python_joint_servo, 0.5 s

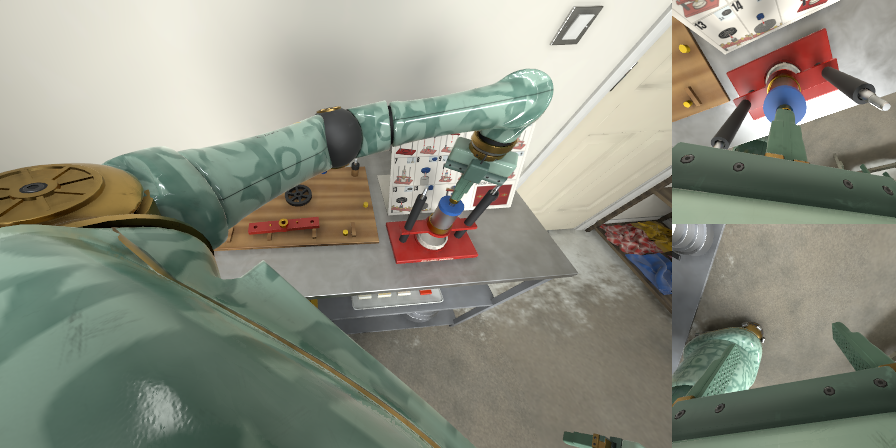R joints 21 66 -49 92 83 -73 42, 351 -449 753, 0 0 -100, 0 -100 0, 110. L joints 80 8 -67 63 110 -126 104, 567 58 1008, 1 0 -100, 17 -99 0, 0. Torso joints 365. Base. Head 40 55. Camera 112 46 1391, 44 37 -82, 64 -77 0
right.servo_j([0.375, 1.160, -0.858, 1.606, 1.453, -1.269, 0.740])
right.gripper.move(0.110)
left.servo_j([1.400, 0.138, -1.163, 1.101, 1.923, -2.191, 1.807])
left.gripper.move(0.000)
torso.move(0.365)
base.move(0.000, 0.000, 0.000)
head.move(0.695, 0.954)

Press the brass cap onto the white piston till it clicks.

right.servo_j([0.375, 1.158, -0.858, 1.604, 1.452, -1.269, 0.740])
left.servo_j([1.391, 0.137, -1.165, 1.097, 1.908, -2.180, 1.797])
left.gripper.move(0.036)
